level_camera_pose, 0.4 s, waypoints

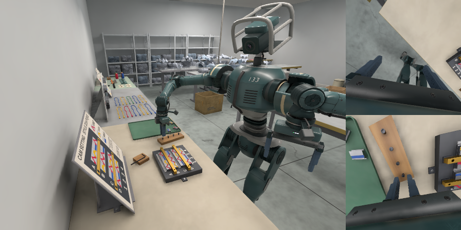R -64 509 939, 0 100 -1, 39 -1 -92, 22. L 365 341 450, 0 100 0, -80 0 60, 110. Base. Camera 574, 0 38 92, 100 0 0
R484627485500600499539499408022 L591585363500600500420500560110 B500500500

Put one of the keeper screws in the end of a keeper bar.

R484634485500600500540500408022
